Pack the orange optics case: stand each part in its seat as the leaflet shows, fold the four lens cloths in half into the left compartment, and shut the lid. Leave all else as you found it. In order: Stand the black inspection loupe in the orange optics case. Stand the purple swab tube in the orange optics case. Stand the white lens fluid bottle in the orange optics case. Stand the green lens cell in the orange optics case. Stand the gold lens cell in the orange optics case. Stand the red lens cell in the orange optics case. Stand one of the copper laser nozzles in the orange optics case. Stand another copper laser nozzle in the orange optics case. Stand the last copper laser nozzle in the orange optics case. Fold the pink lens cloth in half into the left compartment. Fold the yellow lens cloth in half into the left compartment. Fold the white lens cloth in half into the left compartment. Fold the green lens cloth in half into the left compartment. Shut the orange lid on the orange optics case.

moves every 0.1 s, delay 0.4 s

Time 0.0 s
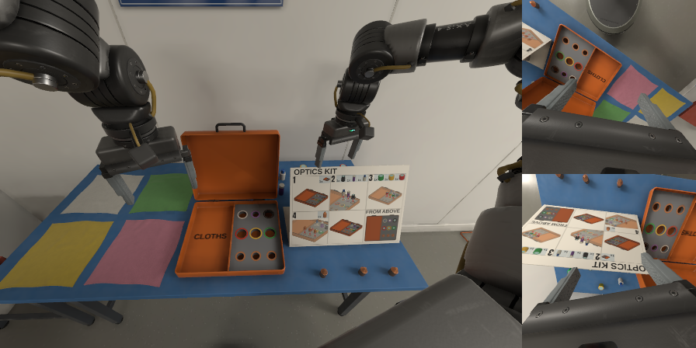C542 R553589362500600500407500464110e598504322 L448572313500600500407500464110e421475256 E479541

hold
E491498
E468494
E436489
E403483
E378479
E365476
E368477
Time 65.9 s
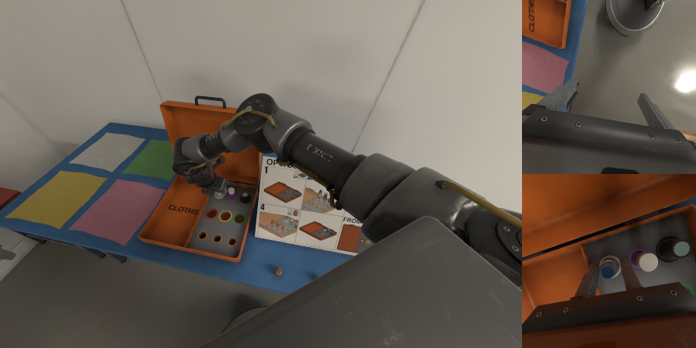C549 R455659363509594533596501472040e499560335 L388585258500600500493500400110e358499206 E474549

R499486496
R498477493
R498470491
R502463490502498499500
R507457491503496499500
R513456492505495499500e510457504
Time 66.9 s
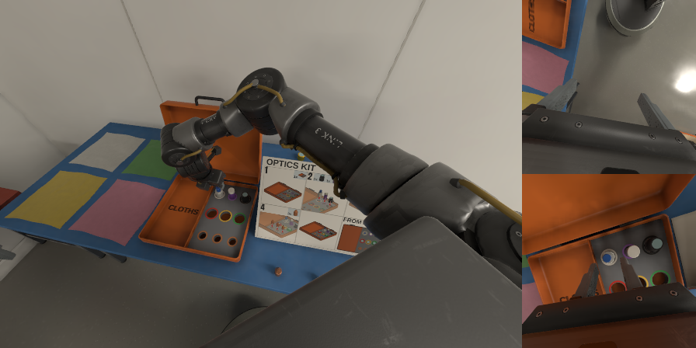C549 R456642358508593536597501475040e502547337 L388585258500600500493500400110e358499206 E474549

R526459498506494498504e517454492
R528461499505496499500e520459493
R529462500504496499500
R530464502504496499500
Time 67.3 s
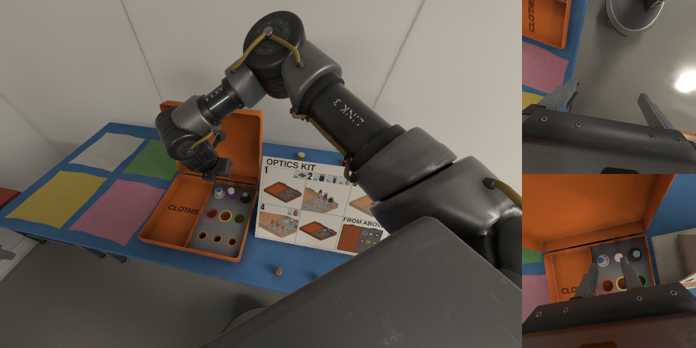C549 R464623356506588546599501485040e506526337 L388585258500600500493500400110e358498206 E474549

R533465504504497499504
R536469506503498499500
R539474509502498500500
R541482513502498500500e546486503
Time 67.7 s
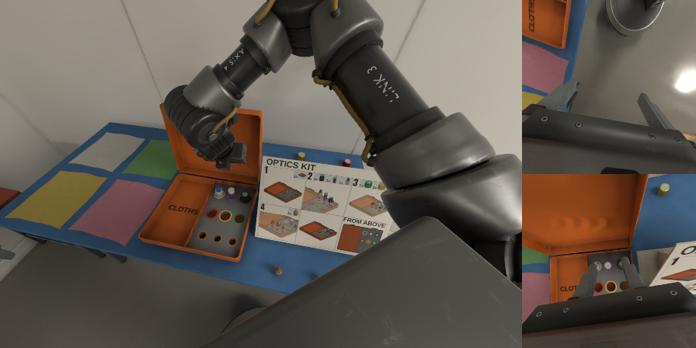C549 R476606355503584553600501493044e516508335 L388585258500600500493500400110e358498206 E474549

R544489516501499500504e548492504
R544495518
R544499520
R543502521
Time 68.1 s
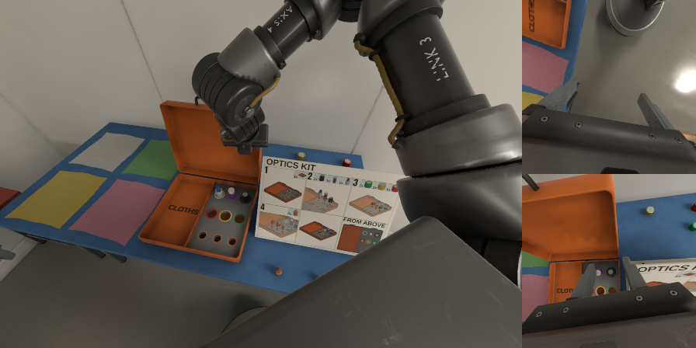C549 R491593358501582558600501497048e532498335 L388585258500600500493500400110e358499206 E474549

R544503521500500499504
R544503520e554513499
R543502520e554515496
R543502520e554516493
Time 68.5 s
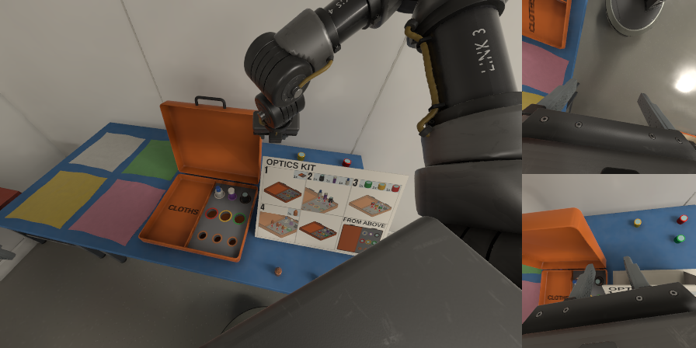C549 R509590365500581558600501498052e554497338 L388585258500600500493500400110e358499206 E474549

R543503520e552519491
R543505519499501500500e550522489
R543508517e550529488
R543513514498502500500e546536489
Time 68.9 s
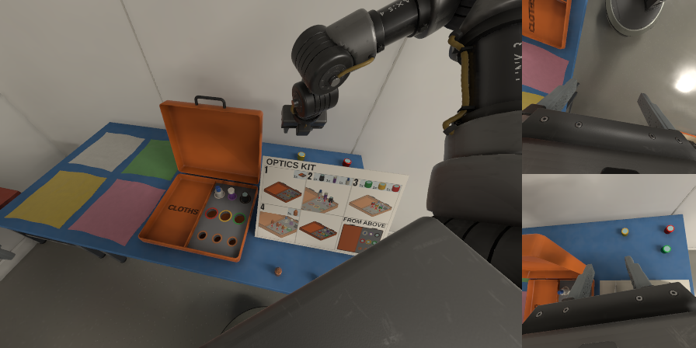C549 R527591374501581558600500498056e578503338 L388585258500600500493500400110e358498206 E474549

R543518511497502500500e541534487
R541522508496503501500e535532486
R540527505496504501500e530534487
R537530502495504500500e525532488
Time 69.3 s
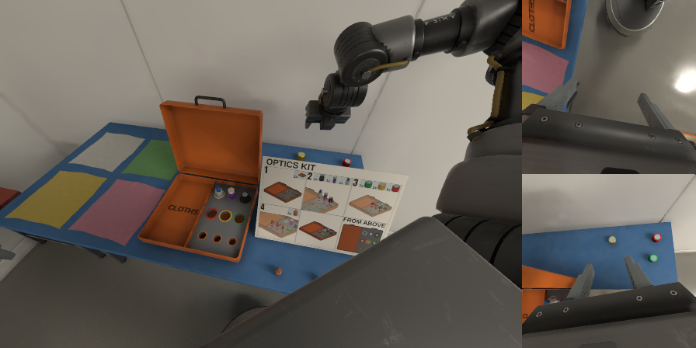C549 R543593382501582557600500498056e599513334 L388585258500600500493500400110e358499206 E474549

R534533499495504500500e520530489
R532535497494505501500e518529489
R531536495494505501500e515525489
R530537495494505501500e512520490
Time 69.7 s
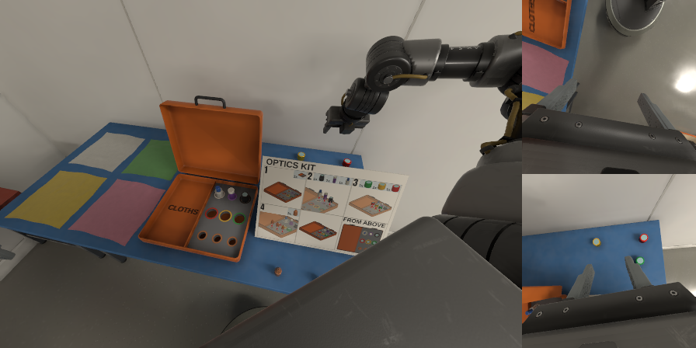C549 R563603386503585552600501493056e615528328 L388585258500600500493500400110e358498206 E474549

R528540495494504500500e509521493
R521540496495503500500
R515542496496503501500
R508541497497502501500
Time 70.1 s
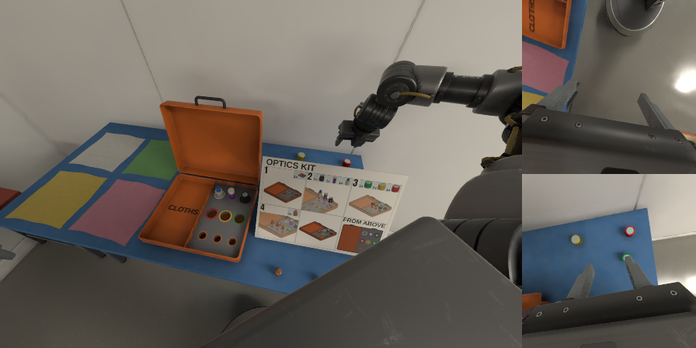C549 R578618385505590544599501487056e623540323 L388585258500600500493500400110e358498206 E474549

R504538498
R501533498499500500500
R499525498
R499518499499500500500
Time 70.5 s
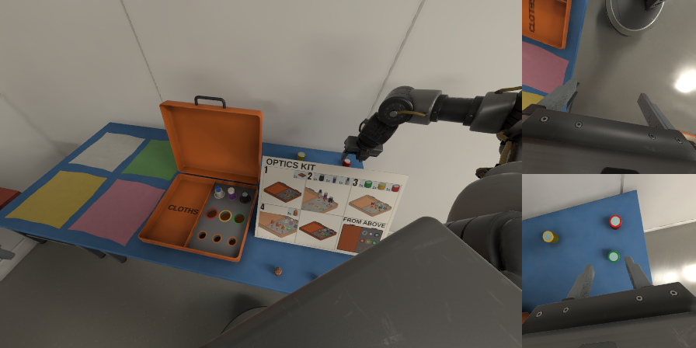C549 R587635384507593537598500481056e625547322 L388585258500600500493500400110e358498206 E474549

R500512499
R500506500
hold
hold
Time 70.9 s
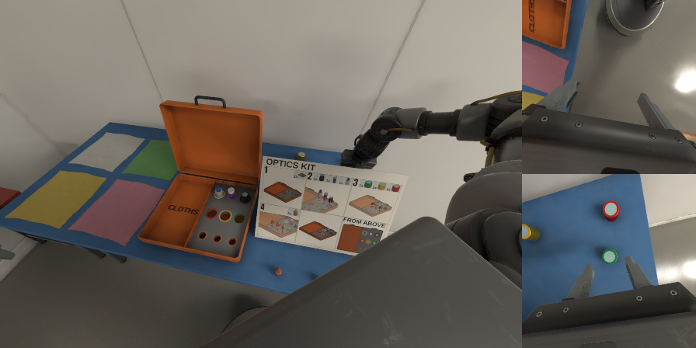C549 R588650383507594534598500480056e622551325 L388585258500600500493500400110e358498206 E474549

hold
R500504501
R500509503
R501514505e496510503
R502517506e496513503
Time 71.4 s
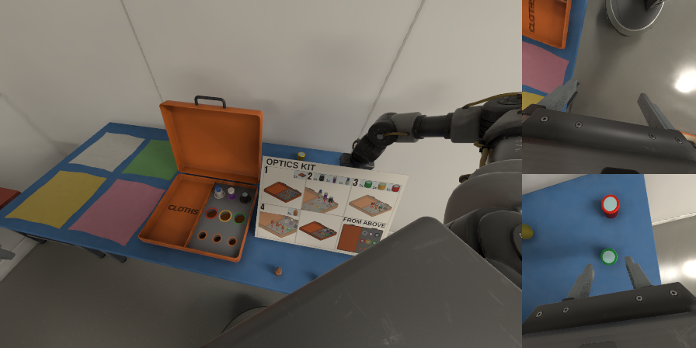C549 R588653383507594534598500480056e621552326 L388585258500600500493500400110e358498206 E474549

R502518506
R500515506
R500511504
R500507503
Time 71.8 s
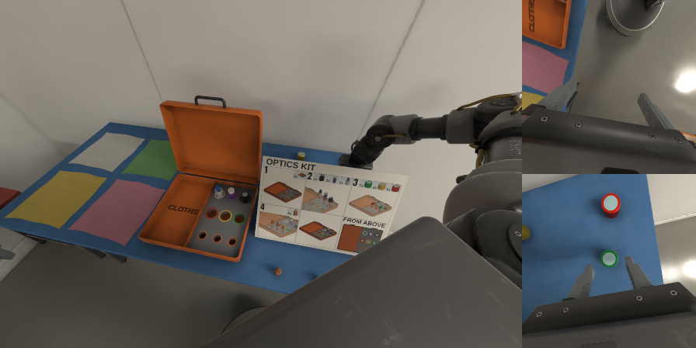C549 R588656384507594534598500481056e620554327 L388585258500600500493500400110e358498206 E474549

hold
hold
hold
R500500500
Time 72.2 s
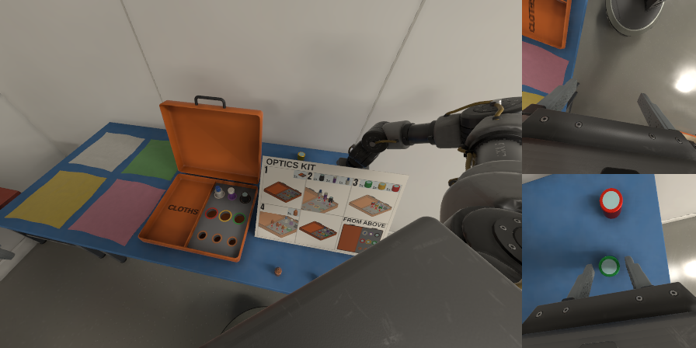C549 R589663386507594534598500480056e617557329 L388585258500600500493500400110e358498206 E474549

R500500500500500500494
hold
R500500500500500500494
R500500500500500500494
R500500500500500500494
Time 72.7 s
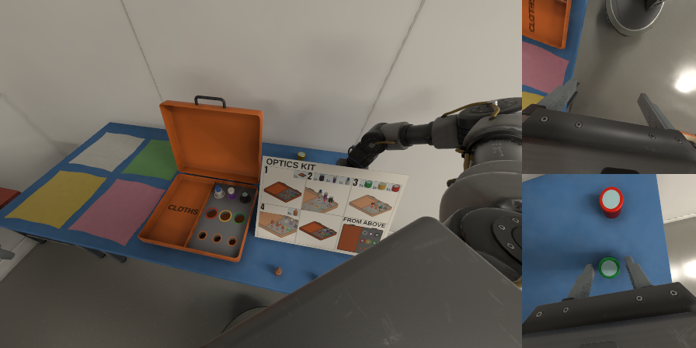C549 R589664387507594534598500481056e617558329 L388585258500600500493500400110e358498206 E474549

R500500500500500500494
R500499500500500500494
R500499500500500500494
R500500500500500500494
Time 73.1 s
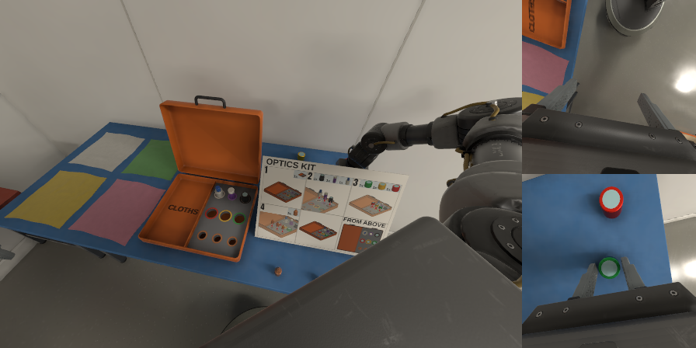C549 R589664387507594534598500481044e617558330 L388585258500600500493500400110e358498206 E474549

hold
R500500499500500500494
hold
R500500500
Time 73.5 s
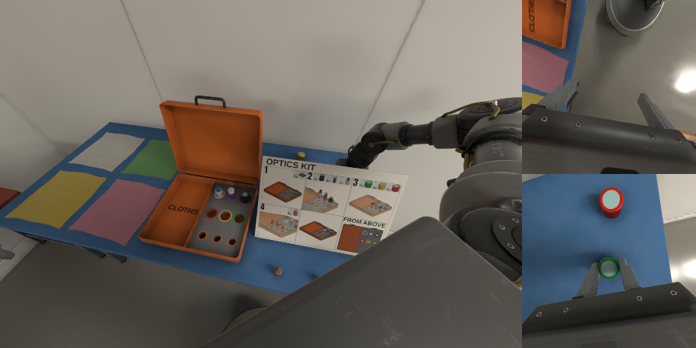C549 R589664387507594534598500481035e617558329 L388585258500600500493500400110e358498206 E474549

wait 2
R500493500
R500485501
R499475501
R498467501
R499459502
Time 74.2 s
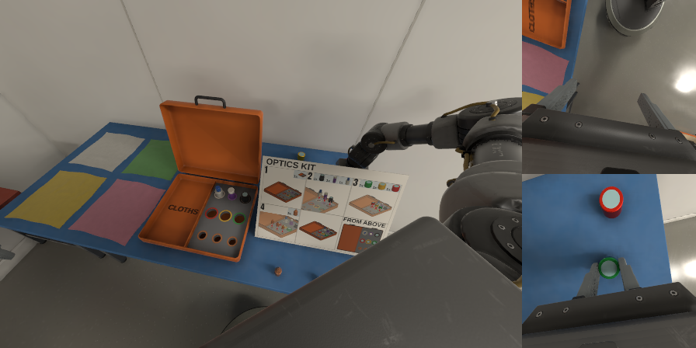C549 R589664387507594534598500481035e617558329 L388585258500600500493500400110e358498206 E474549

R498455502500500500500
R495453502501499500500
R490452502503499500500
R485453503505498499500
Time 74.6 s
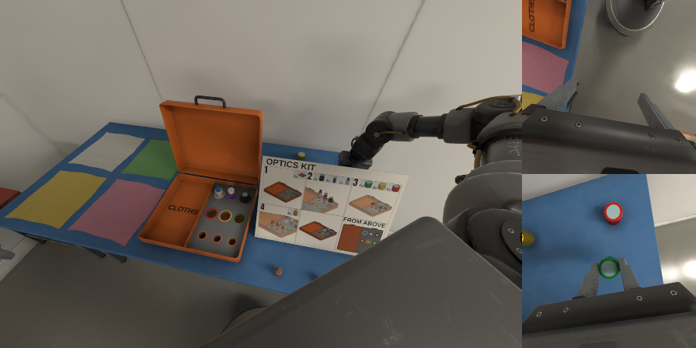C549 R588652387507594534598500481035e620554327 L388585258500600500493500400110e358498206 E474549

R479456503507496499500e498486502
R474457503508496499500
R473458503509496499500
R472458502509495499500
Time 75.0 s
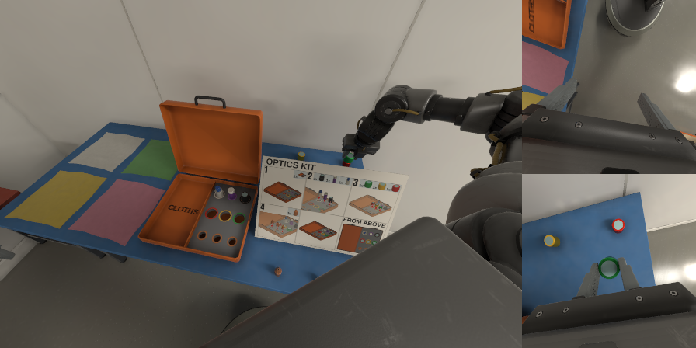C549 R585632388506593537598501482035e624549323 L388585258500600500493500400110e358498206 E474549

R472459502509495499500
R470462500508496499500e485477511
R466464497508496499500e479468513
R463468494507497499500e474463514
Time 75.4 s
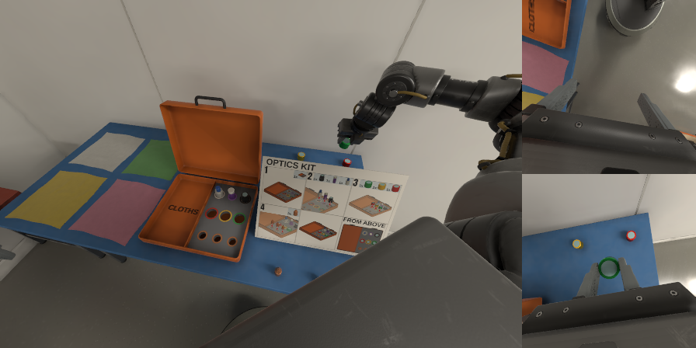C549 R575614389505587549599501488035e623544324 L388585258500600500493500400110e358498206 E474549

R461473491505497499500e469460514
R459479488504498499500e462459515
R457484485503498500500e454458514
R455489483502499500500e449461514
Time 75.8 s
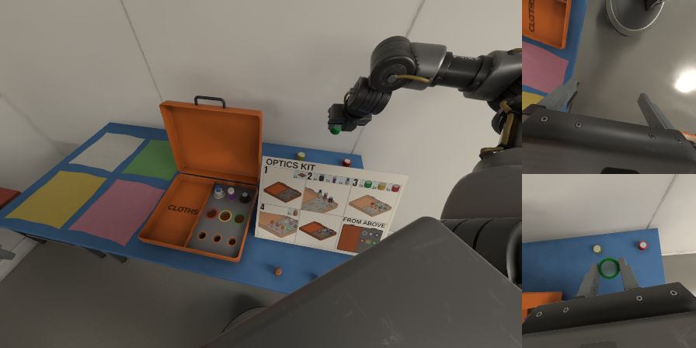C549 R561598389502580559600501495035e617534328 L388585258500600500493500400110e358498206 E474549

R455493481e443460510
R456497480e441466508
R456497479e441475507
R455499479e437475502
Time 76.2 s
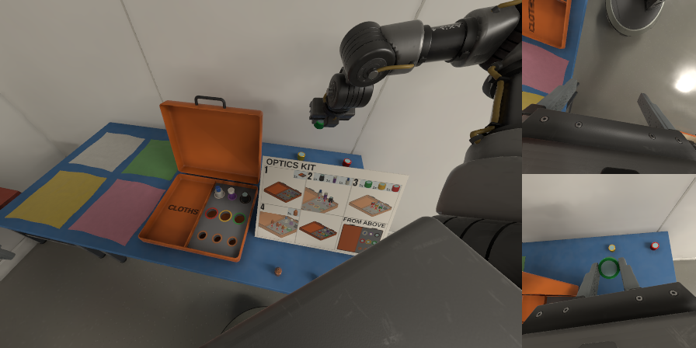C549 R544589383501577564600500498035e601517334 L388585258500600500493500400110e358498206 E474549

R456500479e436475495
R456498479e439480492
R456498478e443487492
R456501479e445491490
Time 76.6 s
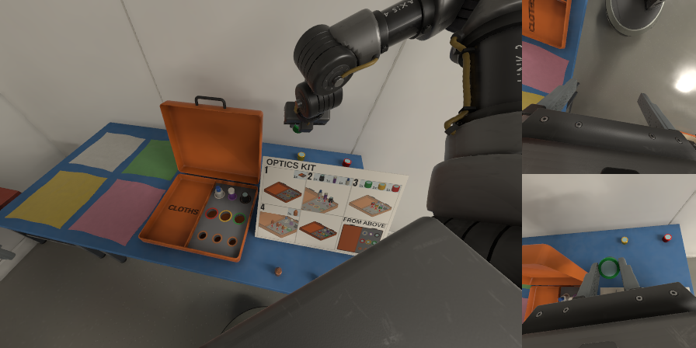C549 R525588374501577564600500498035e576503338 L388585258500600500493500400110e358498206 E474549

R458504480499501500500e443489483
R459509479498503501500e444494482
R460514478497505501500e448504486
R463521478496507501500e452514491
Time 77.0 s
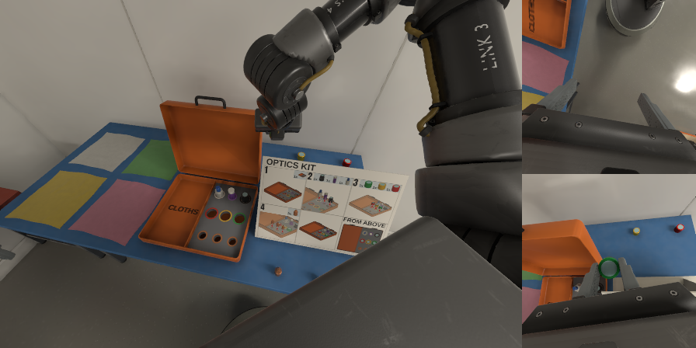C549 R506588365502577564600500497035e550494336 L388585258500600500493500400110e358498206 E474549

R466526479495508501500e455520494
R471533480494510502500e459526497
R475538481494511502500
R478540482493512502500
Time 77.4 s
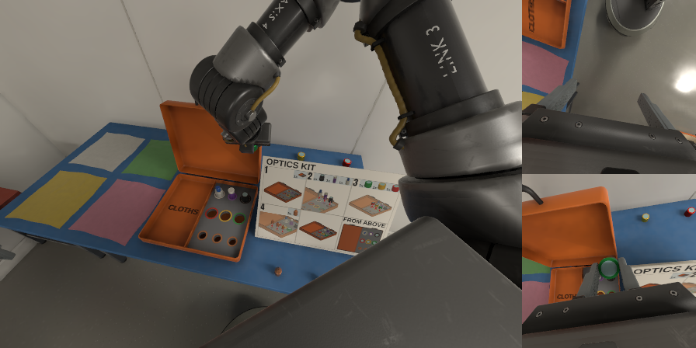C549 R489592356505579562600501492035e526493329 L388585258500600500493500400110e358498206 E474549

R480541482492513502500
R483542482493514503500
R487543484493515503500
R493543486494515503500e485535503
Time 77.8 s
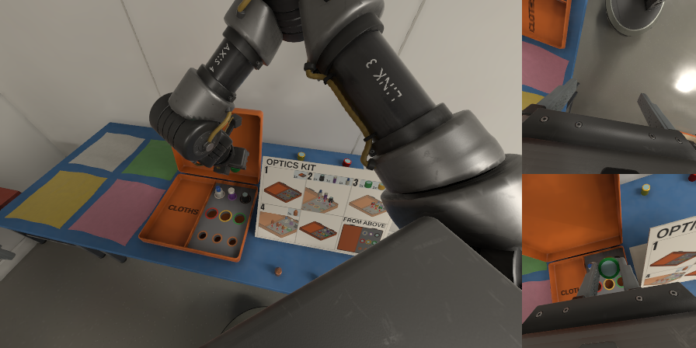C549 R476607348512584554597501477035e508503327 L388585258500600500493500400110e358498206 E474549

R499543487494516503500e491536506
R506541489495516503500e500539512
R511540492496516503500
R513538494496515503500
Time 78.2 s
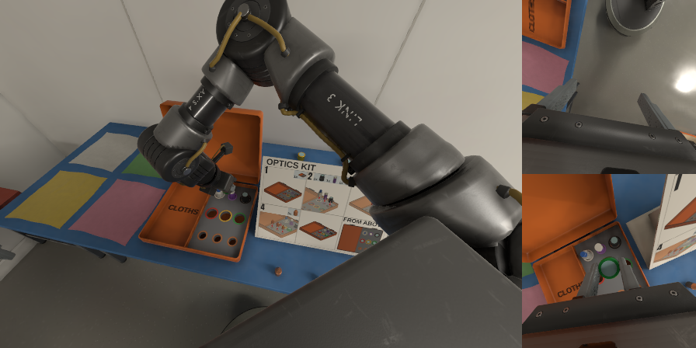C549 R470625341519589541590501456035e498519328 L388585258500600500493500400110e358498206 E474549

R512533494497513503500
R511528496498508502500
R510523497499504501500
R508517498
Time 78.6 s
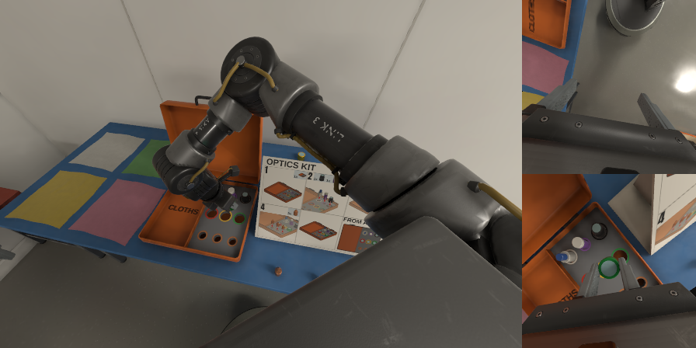C549 R472641337523592531579501438035e496535332 L388585258500600500493500400110e358498206 E474549

R506512500
hold
R501501500
hold
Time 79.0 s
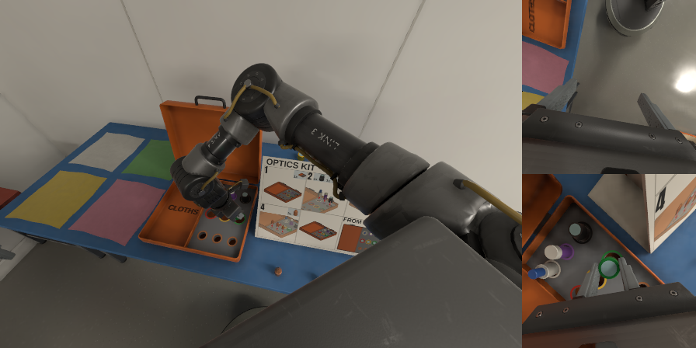C549 R477654335525594524569500428035e499546336 L388585258500600500493500400110e358498206 E474549

R500500499
hold
hold
R500501500
R500502500
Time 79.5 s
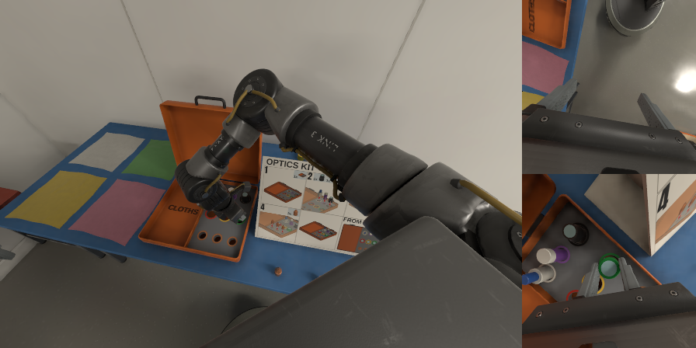C549 R478657335524594524569500428035e500549336 L388585258500600500493500400110e358498206 E474549

R500504499
R500505499
R500505500
R500504501
R500504500
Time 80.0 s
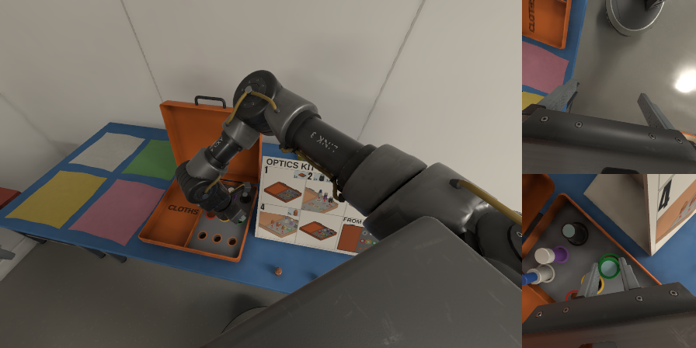C549 R478657335525594524569500428035e499549336 L388585258500600500493500400110e358498206 E474549

R500504500
R501505500
R501505500
hold
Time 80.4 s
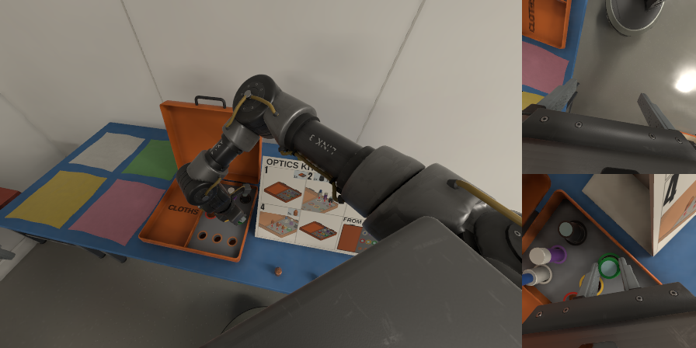C549 R478659335525594524569500428035e499551336 L388585258500600500493500400110e358498206 E474549

R500501500
hold
hold
hold
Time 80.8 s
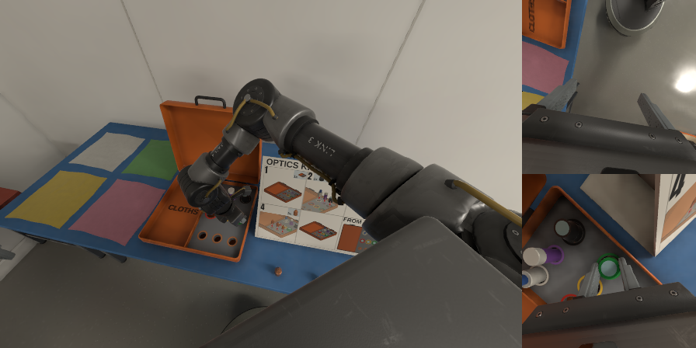C549 R478662335524594524569500428035e499553336 L388585258500600500493500400110e358498206 E474549

R500500500500500500510
hold
hold
hold
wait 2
